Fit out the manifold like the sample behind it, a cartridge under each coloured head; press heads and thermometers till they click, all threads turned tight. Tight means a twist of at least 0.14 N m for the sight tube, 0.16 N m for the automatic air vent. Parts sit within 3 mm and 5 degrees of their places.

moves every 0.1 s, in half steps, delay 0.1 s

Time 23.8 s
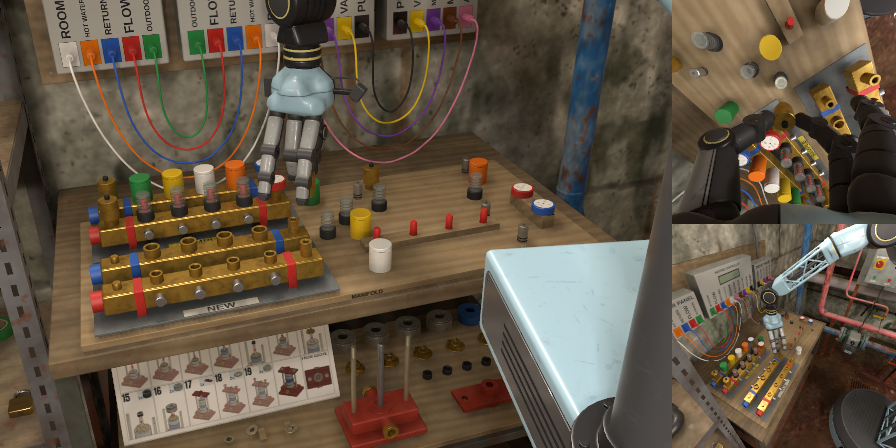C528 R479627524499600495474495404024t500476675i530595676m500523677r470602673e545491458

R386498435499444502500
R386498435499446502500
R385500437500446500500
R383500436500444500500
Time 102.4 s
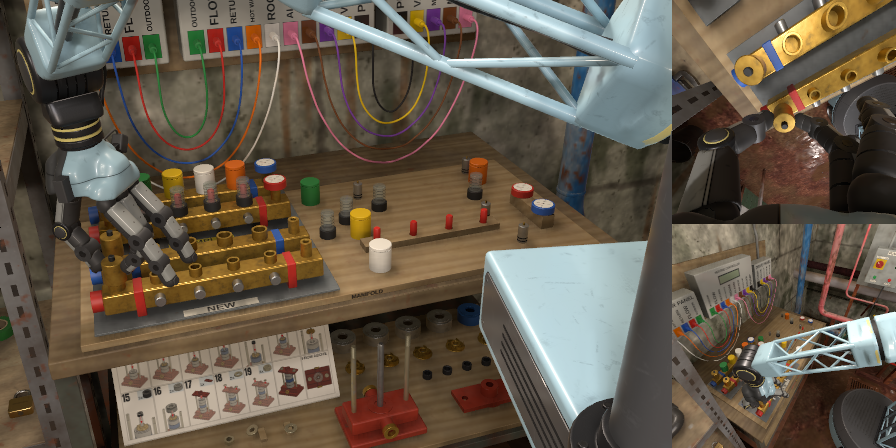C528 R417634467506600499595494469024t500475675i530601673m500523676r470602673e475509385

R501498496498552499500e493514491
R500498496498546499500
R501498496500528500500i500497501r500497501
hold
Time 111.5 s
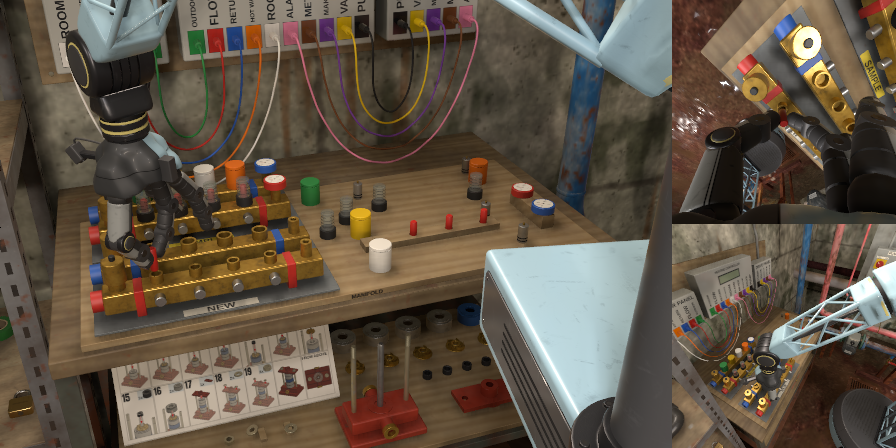C528 R430632470502600505542494591006t500483675i530605672m500513678r470595676e487491397

R499508502498500499500
R500508500
R502510501
R502510501
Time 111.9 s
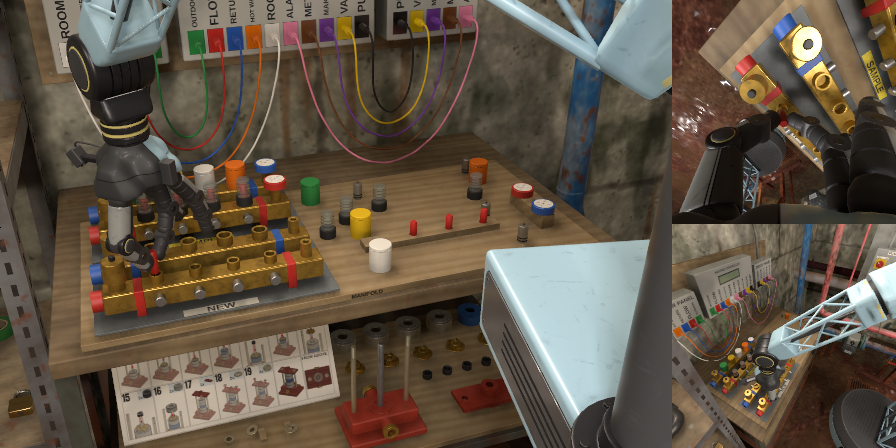C528 R430633471502600504541495591006t500483675i530605672m500513678r470595676e487492398

R500510500
R500510500
R500508500
R502506501
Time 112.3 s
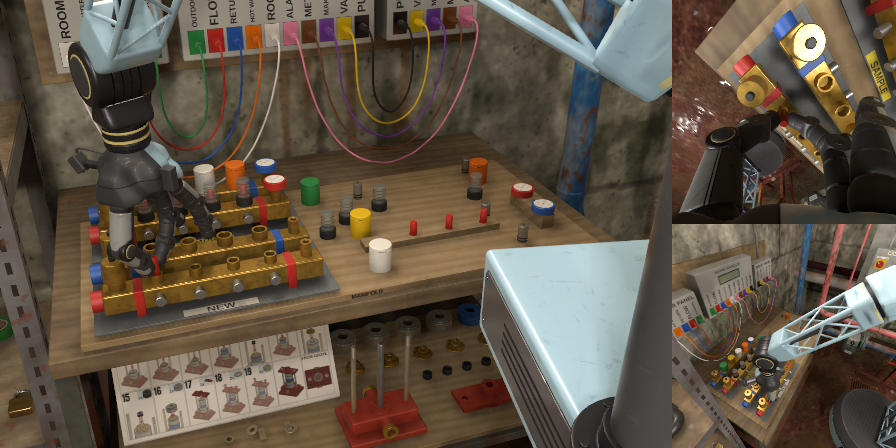C528 R430636471502600504541495591006t500483675i530605672m500513678r470595676e486494399

hold
R500500500
hold
hold
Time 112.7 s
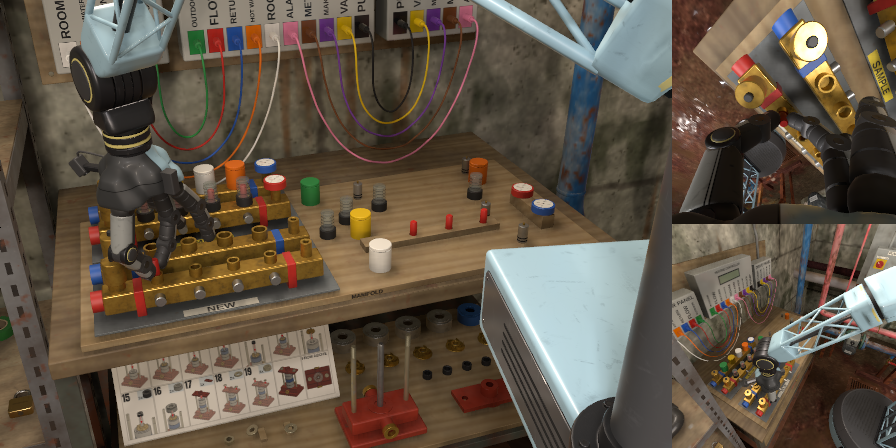C528 R430637471502600504542495591006t500483675i530605672m500513678r470595676e486494399

R500498500t500505498i500502499m500493497
Rt500499500i500501500m500499500
Rm500501500
R502498501t500499500
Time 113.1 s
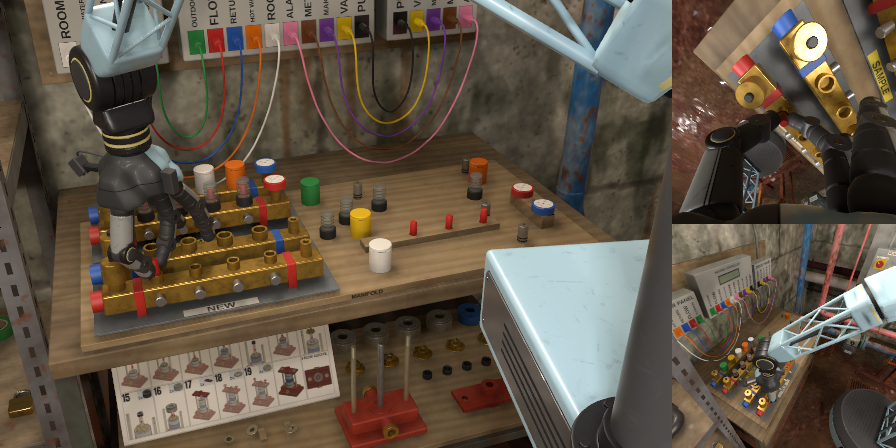C528 R430637471502600504542495591008t500483675i530606672m500514678r470595676e486494399

Rt500499500m500501500
R500496500t500499500i500501499m500501500r500502499
R500486500t500495500i500503498m500506500r500504498
R502476501t500491500i500512492m500509500r500516491
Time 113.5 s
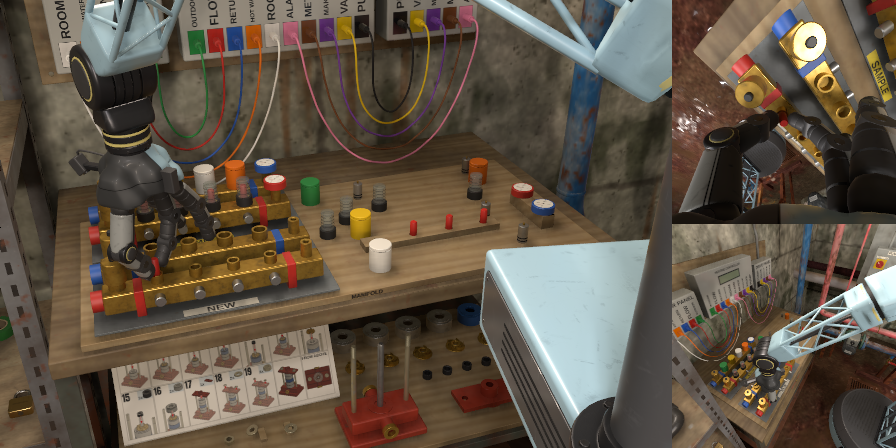C528 R430636471502600504542495591011t500481676i530604673m500515678r470595676e486494399

R507466503500498500500t500489500i500510493m500512500r500520489
R513464510500494500500t500488500i500515489m500512500r500516490
R534474528500488500500t500489500i500509493m500511500r500515490
R556490548500480500500i500508494r500510492
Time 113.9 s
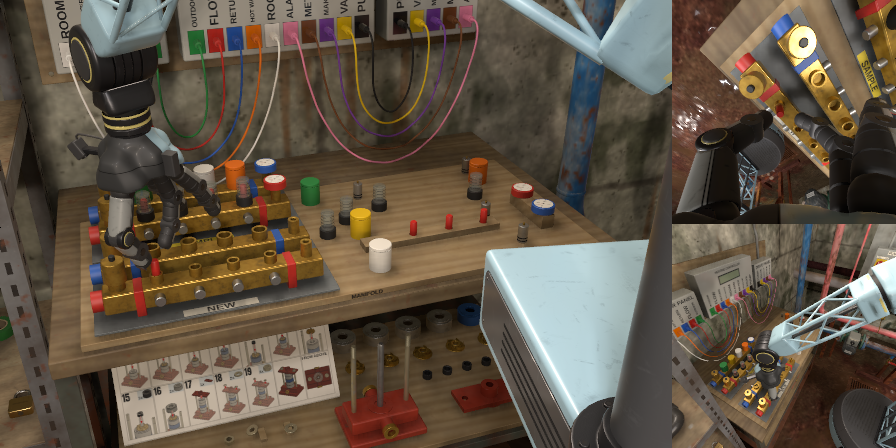C528 R431631471502600505540495591029t500473676i530610669m500525678r470611667e489489398

R579498568500472500500i500506495r500508494
R597500581500466500500i500507494m500502500
R603500588500464500500r500504496
R606498591500464500500r500502498
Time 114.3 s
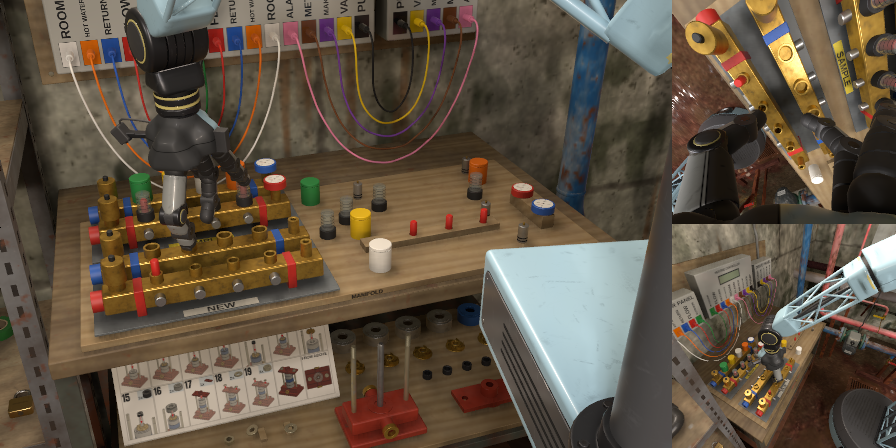C528 R447629486501600505520495598047t500464676i530621660m500534678r470622659e498485410

R606498590500464500500r500502498
R607500588498462499500r500503497e566494571
R605498589500462500500
R599500587500466500500
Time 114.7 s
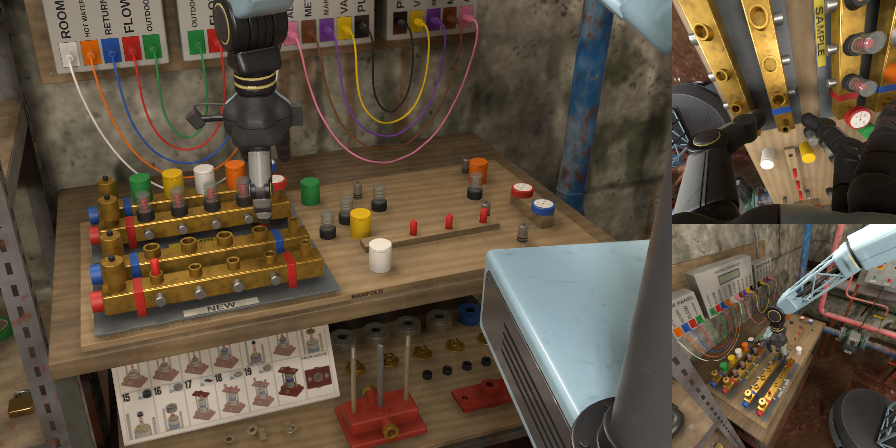C528 R470628505500600505491495600047t500463676i530624657m500534678r470622659e512482426

R585512573500472500500
R566526556500478500500
R540528535500486500500
R519524516500494500500
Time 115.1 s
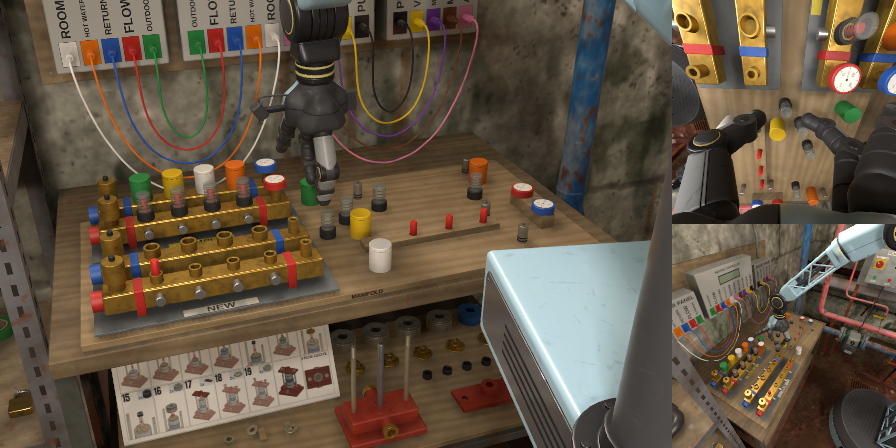C528 R487630520498600505471495596047t500463676i530624657m500534678r470622659e525484440

R507514505502498501500
hold
hold
hold
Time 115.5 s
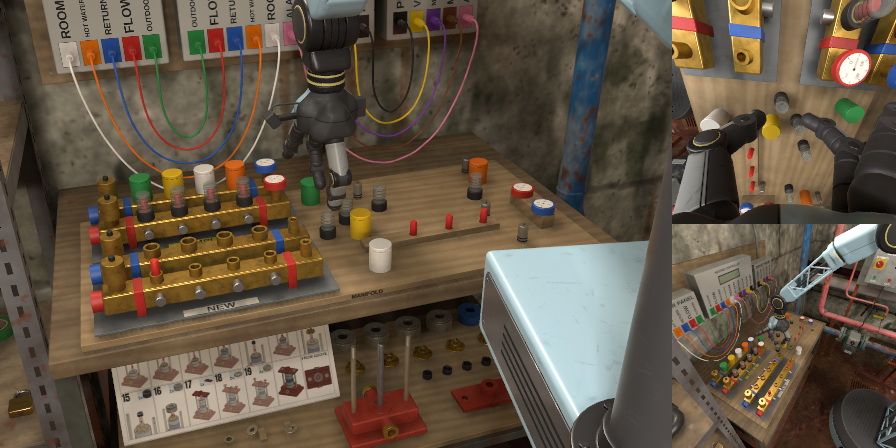C528 R491635524498600505466495594047t500463676i530624657m500534678r470622659e526486443

hold
R501508498t500503500m500496500r500503498
R501518498t500505500m500495500
R501528498m500495500
R501534498t500505500m500495500
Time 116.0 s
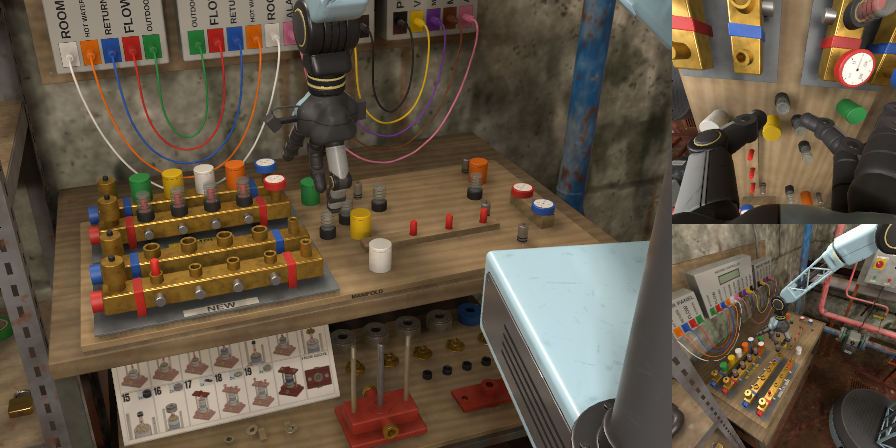C528 R491636524498600505467495594043t500465676i530624657m500532678r470623658e526487444

R501534498t500505500m500495500
R500530500t500505500m500495500
R500522500t500505500m500495500
R500512500t500505500m500495500
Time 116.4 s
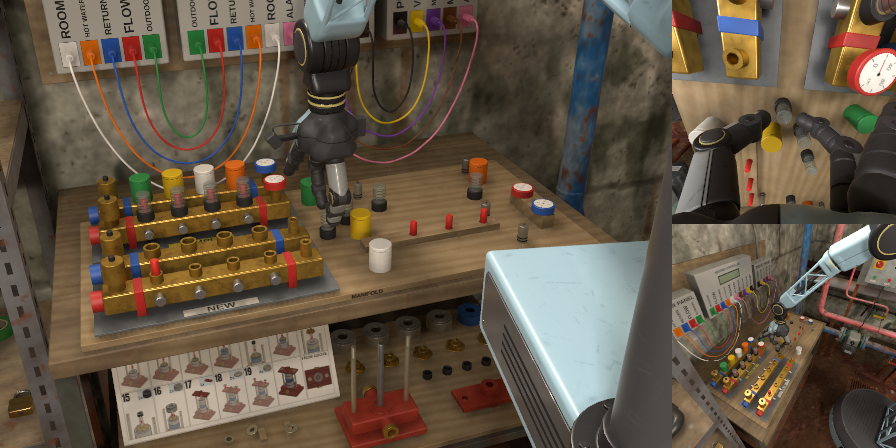C528 R491644524498600505467495594032t500471676i530624657m500526678r470624657e525491446

Rt500505500m500495500
Rt500505500m500495500
Rt500505500m500495500
R500500500t500501500m500499500
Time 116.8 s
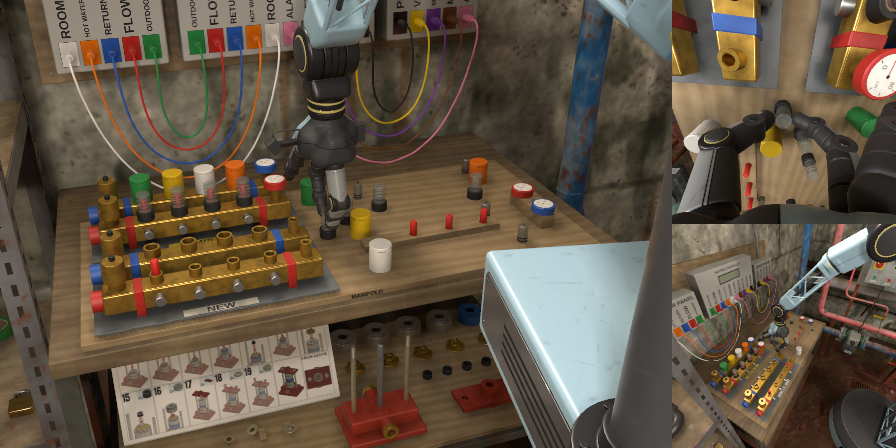C528 R491645524498600505467495594021t500476676i530624657m500521678r470625657e524492446

Rt500507497i500498501m500486494r500497503
Rt500515494i500495504m500474488r500493506
Rt500522490i500492506m500466482r500493506
Ri500492506m500468484r500492506
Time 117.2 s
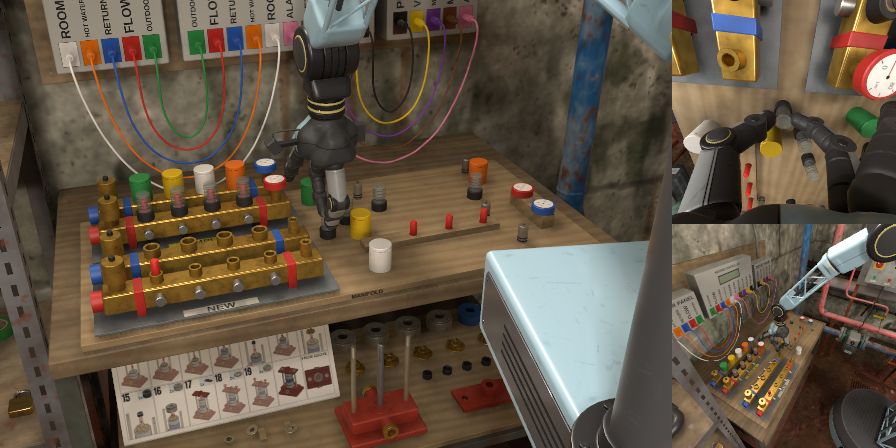C528 R491645524498600505467495594017t500478675i530622659m500518677r470622659e524493446

Rt500522491i500492506r500492506
Rt500521491i500492505r500492506
Ri500508494r500508494
Ri500511491r500512490
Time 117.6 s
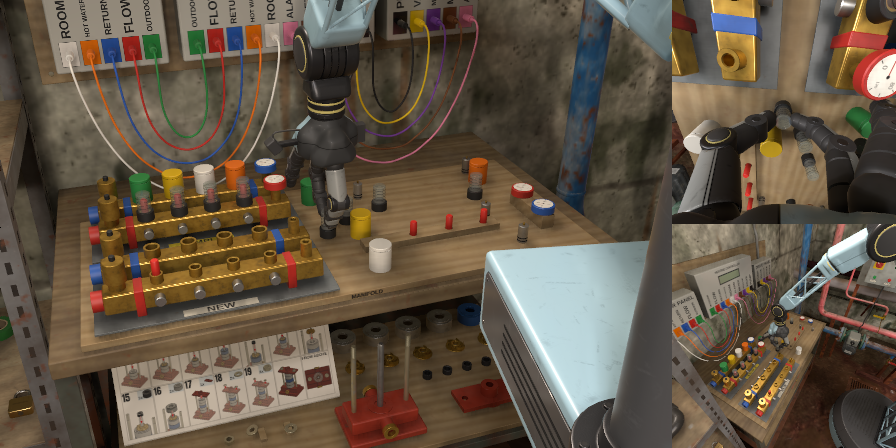C528 R491645524498600505467495594015t500479675i530614665m500517677r470614666e524493446

Ri500511492r500510492
Ri500507494r500504496
Rr500505496
hold
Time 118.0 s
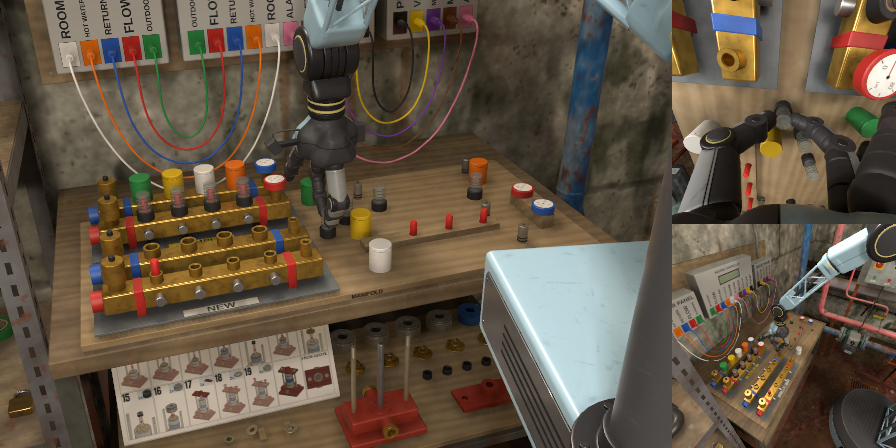C528 R491645524498600505467495594015t500479675i530625657m500517677r470621660e524493446

Ri500504496
hold
hold
hold
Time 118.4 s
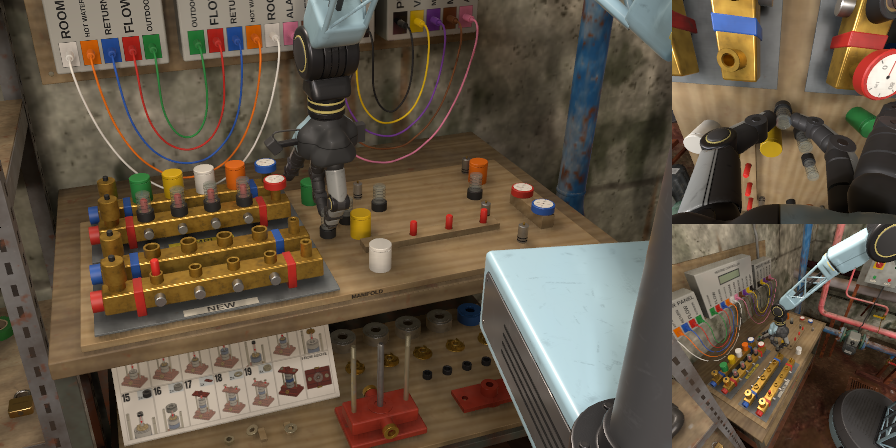C528 R491645524498600505467495594015t500479675i530625657m500517677r470625656e524493446

R499494497500496500500
R496482494500490500500
R486458486500472500500
R477434478500452500500
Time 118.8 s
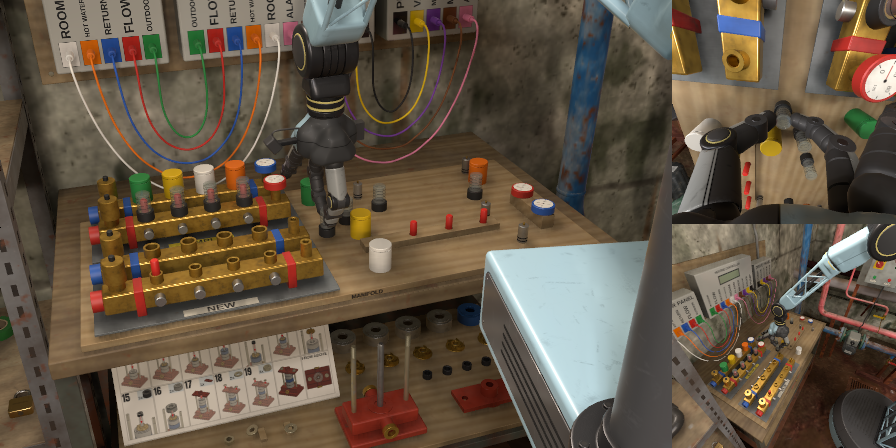C528 R490644523498600505463495593015t500479675i530626656m500517677r470626656e525491446

R463418468501430498500
R453414460501412498500
R449428454498404499500e528456483
R449448454498400499500e524472492
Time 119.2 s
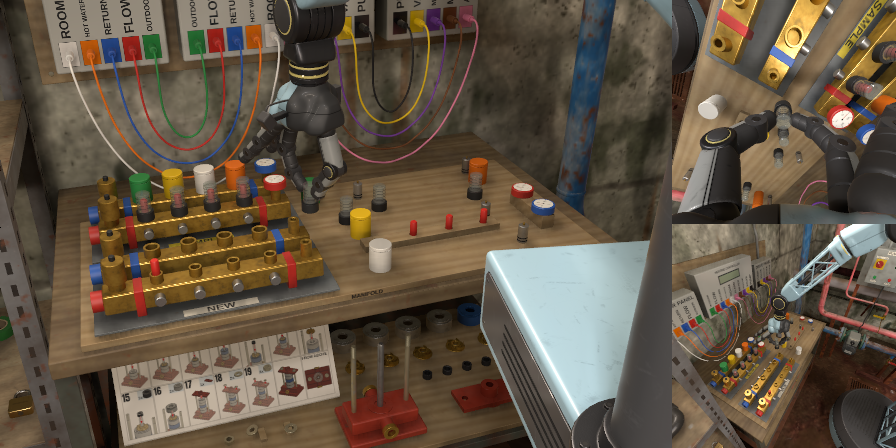C528 R483627516496600504422494563015t500479675i530626656m500517677r470626656e531480441

R446474453498398499500
R446492453498398499500
R447498455498400499500
R446500453500400500500
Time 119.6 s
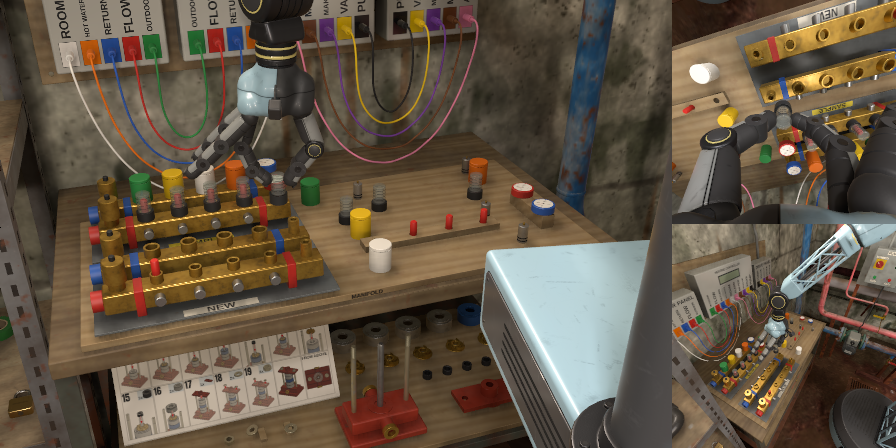C528 R471620506495600500401495490015t500479675i530626656m500517677r470626656e535476441

R446500453500398500500
R446500453498398499500
R445500454498400499500
R446502453500400500500
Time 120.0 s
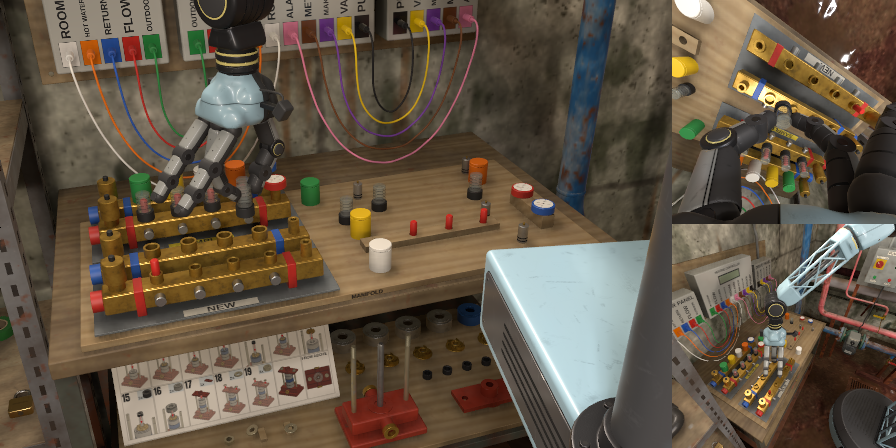C528 R461620496497600497429495430015t500479675i530626656m500517677r470626656e536480445

R445500450499398502500
R446498453499400502500
R446500453500400500500
R446502451500400500500e474528505
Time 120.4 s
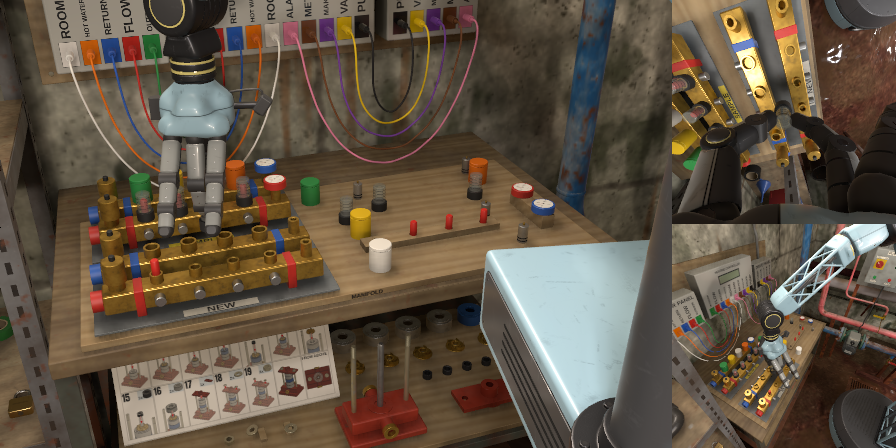C528 R447620484500600495508495400015t500479675i530626656m500517677r470626656e534485448

R446500451500402500500
R451500455500408500500
R460500465500424500500
R469502475500442500500
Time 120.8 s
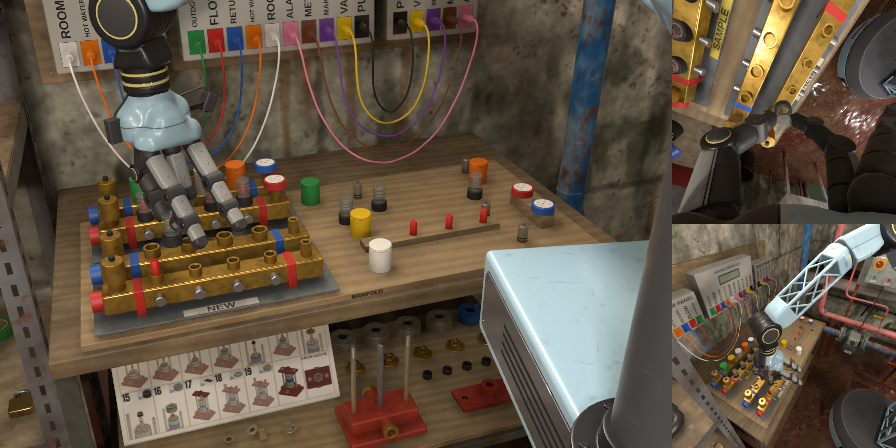C528 R436620474503600496574495433015t500479675i530626656m500517677r470626656e529491449

R481508482500464500500
R491512490500484500500
R497508497
hold
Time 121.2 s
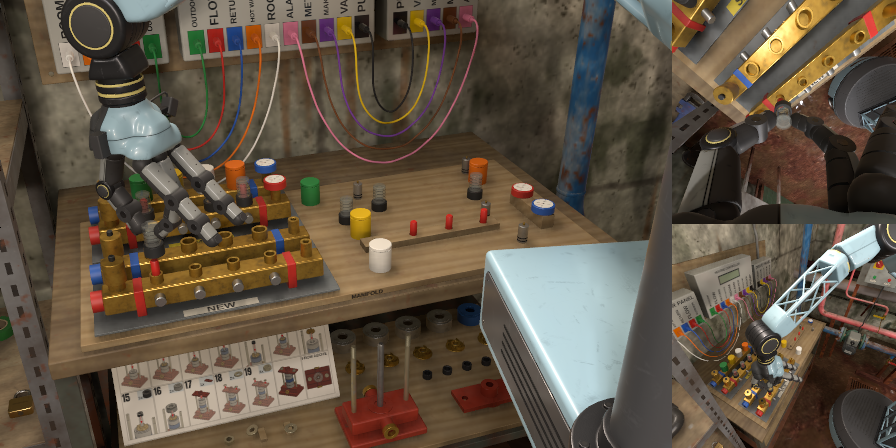C528 R431621470505600498591495458015t500479675i530626656m500517677r470626656e526495450

R502500501500500500500
hold
hold
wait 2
R499502502
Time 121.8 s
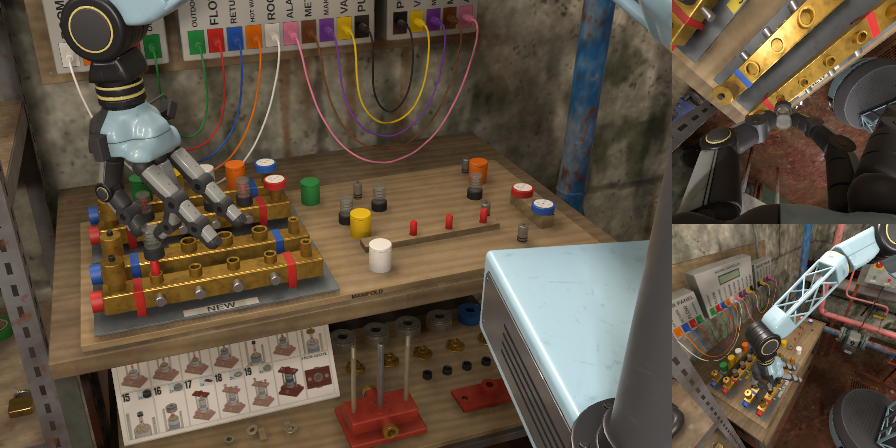C528 R431622470505600498591495458015t500479675i530626656m500517677r470626656e526495450

R499506504
R499508504
R499510502
R500510500
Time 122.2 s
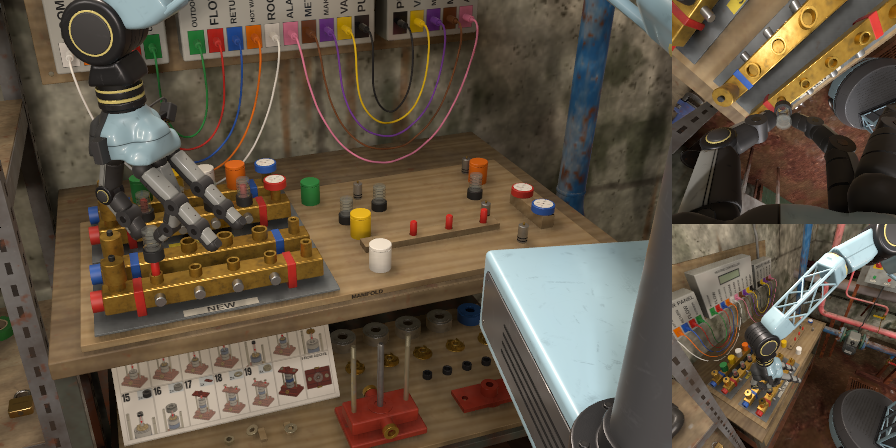C528 R431623471505600498591495458015t500479675i530626656m500517677r470626656e526496450

R501510498
R500510500
R500510500
R500510500
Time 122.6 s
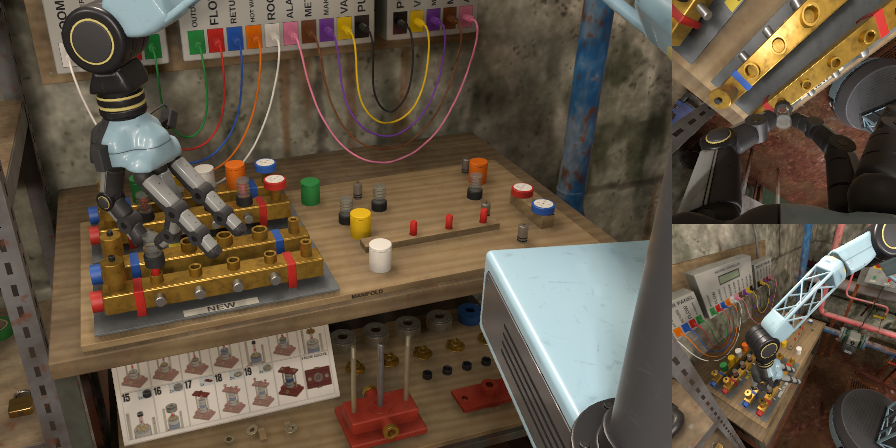C528 R430626470505600498591495458015t500479675i530626656m500517677r470626656e525498450

R502510501
R502510501
R500510500
R501510498
